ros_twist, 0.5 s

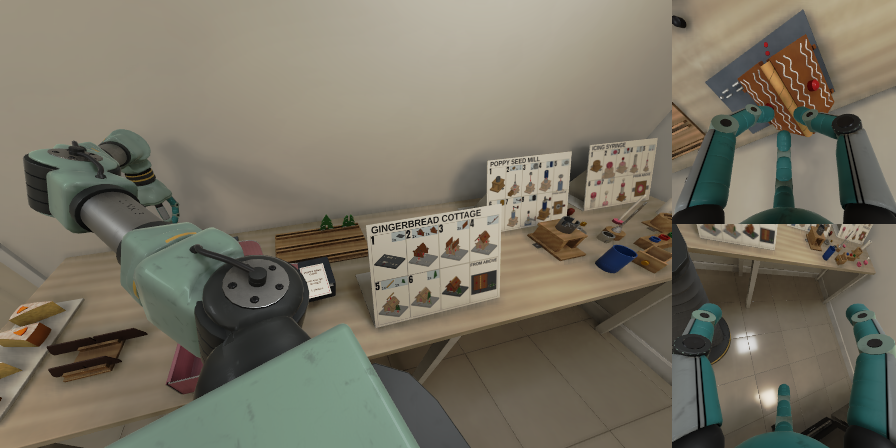R 233 -398 1253, 59 48 -65, 63 -78 0, 142, tips 0 -82 147, 71 41 147, -71 41 147. L -155 800 988, -3 -2 -100, -98 18 3, 27, tips 0 21 146, 19 -11 147, -19 -11 147. Base. Head 62 40. Camera 59 76 1444, 36 68 -64, 88 -47 0

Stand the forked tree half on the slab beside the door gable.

right_twist: {linear: {x: 0.001, y: -0.001, z: 0.000}, angular: {x: 0.00, y: 0.00, z: 0.00}}
right_gripper: {position: 0.142}
right_thumb: {thumb_x: 0.000, thumb_y: 0.000, thumb_z: 0.000}
right_index: {index_x: 0.000, index_y: 0.000, index_z: 0.000}
right_middle: {middle_x: 0.000, middle_y: 0.000, middle_z: 0.000}
left_twist: {linear: {x: 0.090, y: -0.006, z: 0.014}, angular: {x: -0.01, y: 0.37, z: -0.60}}
left_gripper: {position: 0.027}
left_thumb: {thumb_x: 0.000, thumb_y: 0.000, thumb_z: 0.000}
left_index: {index_x: 0.000, index_y: 0.000, index_z: 0.000}
left_middle: {middle_x: 0.000, middle_y: 0.000, middle_z: 0.000}
cmd_vel: {linear: {x: 0.000, y: 0.000}, angular: {z: 0.000}}
head: {pan: 0.00, tilt: 0.00}
